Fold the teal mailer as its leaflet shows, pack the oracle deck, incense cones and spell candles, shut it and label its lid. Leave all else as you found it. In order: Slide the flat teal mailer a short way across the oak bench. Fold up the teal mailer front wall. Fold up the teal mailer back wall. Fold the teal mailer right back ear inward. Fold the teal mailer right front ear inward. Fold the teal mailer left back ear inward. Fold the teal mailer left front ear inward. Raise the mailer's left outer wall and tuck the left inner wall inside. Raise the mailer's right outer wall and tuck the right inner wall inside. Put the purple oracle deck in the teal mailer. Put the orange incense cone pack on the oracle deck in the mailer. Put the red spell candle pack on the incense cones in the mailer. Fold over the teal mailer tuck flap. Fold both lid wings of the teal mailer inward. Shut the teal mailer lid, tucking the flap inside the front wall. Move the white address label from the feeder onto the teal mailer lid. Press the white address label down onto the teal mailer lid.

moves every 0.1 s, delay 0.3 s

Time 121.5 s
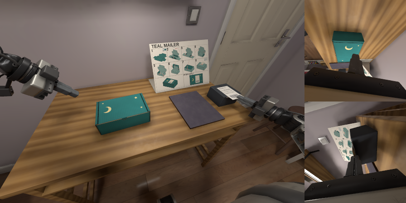C541 R612589362447506584502600494000e610579250 L428563334541584536471475592000e379518247 E483541

Re512481499
R499494500e511481498
R498481500
R485470503498500499500
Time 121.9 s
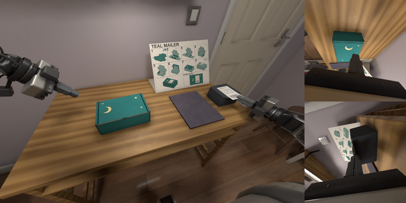C541 R612589362447505585501600494000e615572249 L428564334541584536471475592000e379518247 E483541

R464467507496500498500
R447470511494499498500
R439477512493499498500
R437483513493499498500
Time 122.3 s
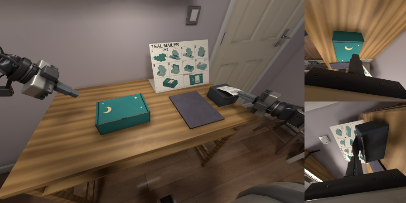C541 R607580363447508585503600492000e619564247 L428564334541584536471475592000e379518247 E483541

R437485513494499498500
R448488510495499498500
R468494505497499499500
R483497502498500500500
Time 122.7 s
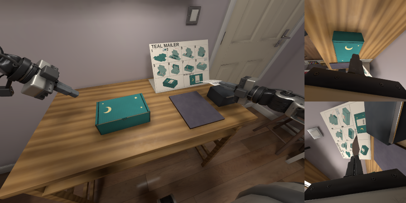C541 R581571368446518582506598482000e625550251 L428564334541584536471475592000e379518247 E483541

R488497502499500500500
R488497501
R488497501499500499500
R488498502
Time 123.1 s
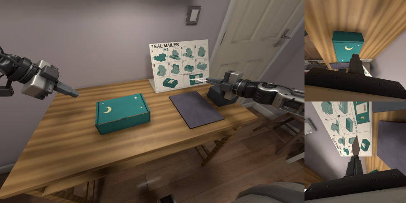C541 R568568370446523581507597477000e626540261 L428564334541584536471475592000e379518247 E483541

R486498502498499500500
R487496502
R487498501499500499500
R487497501499500499500
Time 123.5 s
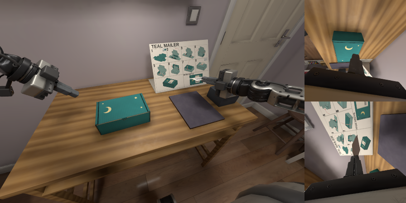C541 R562567371446524581508597476000e625536265 L428564334541584536471475592000e379518247 E483541

R485498500
R485498500499500500500
R485497500499500500500
R485497500498500499500
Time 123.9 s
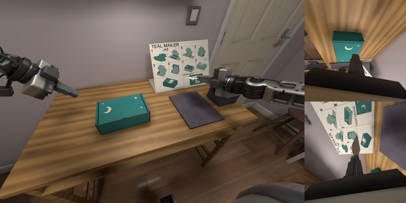C541 R557566372446526580509596474000e624532269 L428564334541584536471475592000e379518247 E483541

R485498500
R485498500
R485497501499500500500
R485498500
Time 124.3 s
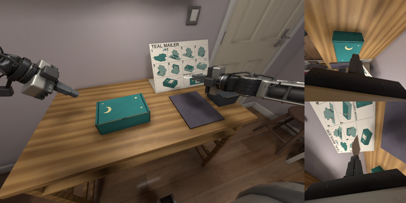C541 R550565372446528579509596472000e623531273 L428564334541584536471475592000e379518247 E483541

R472497497498499499500e494513514 Le499500500
R451493494497499499500
R438495488
R435491483499500499500
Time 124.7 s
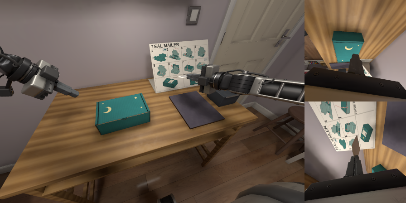C541 R543564372446529579510595471000e622533276 L428564334541584536471475592000e379518247 E483541

R437495478
R439497474
R440501472
R441505471
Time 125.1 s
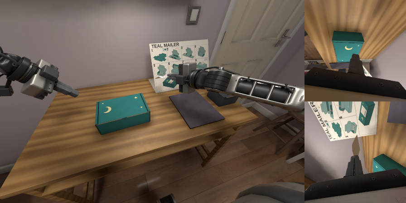C541 R517561366446533577511594468000e613545290 L428563334541584536471475592000e379517247 E483541

R443513470
R445521469
R454523472e452526508
R467520478
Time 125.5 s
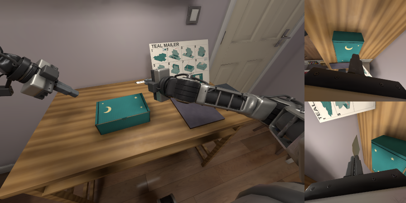C541 R490562353446533577511594468000e593559305 L428563334541584536471475592000e379517247 E483541

R481514487
hold
hold
hold
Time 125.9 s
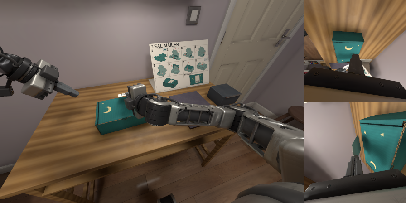C541 R473571343446533578511594468000e573571310 L428564334541584536471475592000e379517247 E483541

R500500500
R499501499 L501500502
R499506494 L507502507
R500512490 L515504514
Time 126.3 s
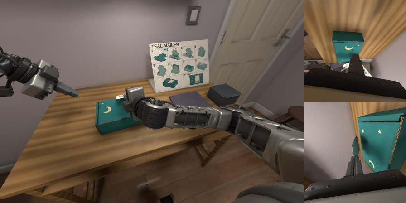C541 R472572342446533578511594468000e571572309 L428564334541584536471475592000e379517247 E483541

R501514491 L524507522500499500500
R502514494 L530509527e519497531
R502515495 L533513527500499500500e522497532
R503516494 L533516525501498500500
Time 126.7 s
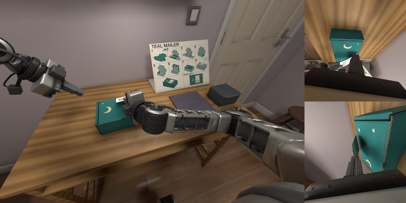C541 R472575339446533577511594468000e571574308 L432565338541584536470475592000e381517250 E483541

R502515494 L532520521
R501514495 L532524518
R501512497 L531528515
R501509498 L529529511
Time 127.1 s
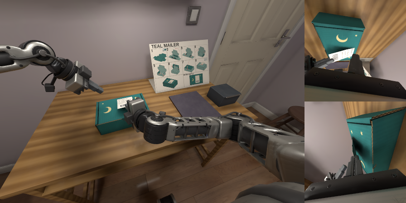C541 R473582337446533578511594468000e572577305 L447571349540584537468475591000e390517264 E483541

R500505499 L523523508
R500501499500500500513 L517516505
R500498499 L508512503
R500498499 L502510501
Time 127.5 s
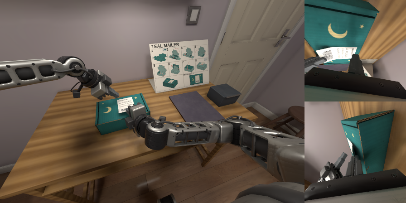C541 R473586336446533577511594468000e574579303 L460583355540584537468475591000e399522274 E483541

R500498499 L499507500
R501497498 L500504500
R502497494 L500503500
R504499490
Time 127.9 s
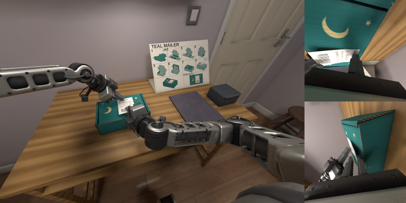C541 R473586336446533578511594468013e574579303 L463588356540583538468474591000e402525277 E483541

R505500486
R505498486499500500487 L500503500
R502497495496500499500
R498497505493500498500
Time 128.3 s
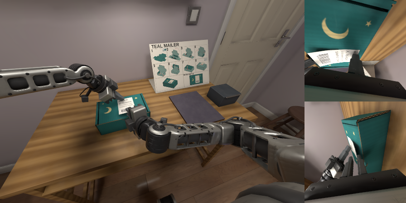C541 R474585332446533577511594468013e574580302 L463588357540583538468474591000e402525277 E483541

R495501513492500497500
R495507515493500497500
R497511510
R499513503 L500503499
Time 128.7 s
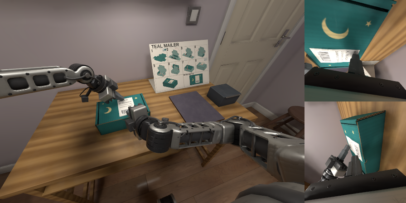C541 R475584331447539575513591461000e573579303 L463588357540583538468474591000e402525277 E483541

R500509500 L501503496
L503503491
L506503483
L508504477
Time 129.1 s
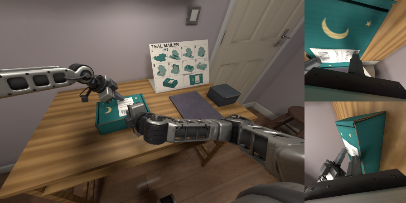C541 R473588334447543573514589458000e572579304 L463588356540583538468474591000e402525277 E483541

L509504476e495488494
L509504476
L509504476
L508504478
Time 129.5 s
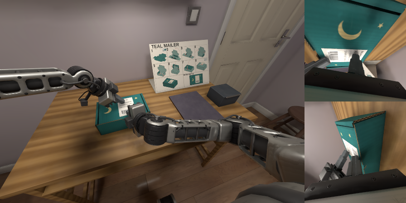C541 R473588334447543573514590458000e572579304 L465588350540583539468473591000e400523275 E483541

L506503482
L504503488
L502501496
L500499501
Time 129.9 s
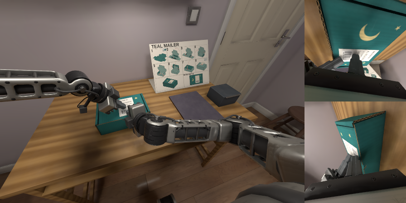C541 R473588334447543573514590458000e573579304 L468588342540583539468473591000e398518273 E483541

hold
hold
R501502500 L499497501500500500540
R501497500 L497484500500500500540
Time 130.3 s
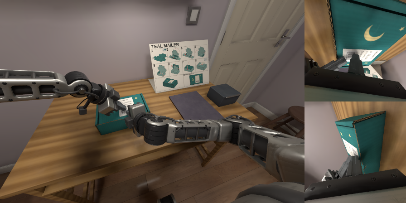C541 R473588334447543573514590458000e572579304 L468588340540583538468474591000e398517272 E483541

R502488501499500500540 L491469498500500500540
R512472506499500500540e508483511 L476462490500500500520
R522459513500500500540e518473514 L459463483
R533458516500500499520 L448467482
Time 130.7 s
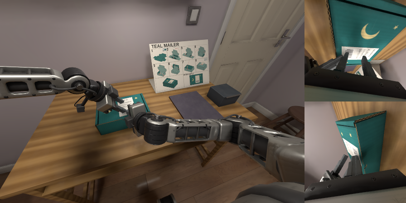C541 R473586334447543573515589457000e572579304 L467584341539584538468474591052e397516271 E483541

R539463519 L446471482
R535472517 L455478484e480500466
R526481512 L468485488
R514491507 L483493494
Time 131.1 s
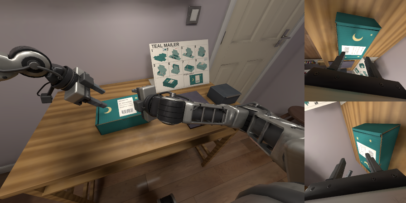C541 R485570340447544573515589457060e580569308 L449568334540583538468474591060e387512258 E483541

R504497502 L494498498
hold
hold
hold
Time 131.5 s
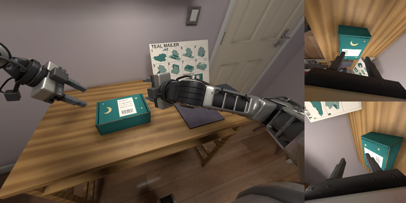C541 R494564344447544573515589457060e592560306 L438563330540584538468474591060e380513246 E483541

hold
hold
hold
hold
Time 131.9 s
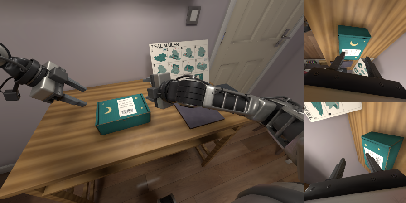C541 R494564344447544573515589457060e592560306 L438563330540584538468474591060e380513246 E483541

hold
hold
hold
hold
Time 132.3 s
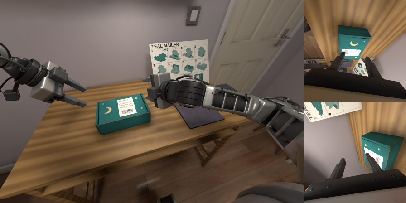C541 R494564344447544573515589457060e592560306 L438563330540584538468474591060e380513246 E483541

done
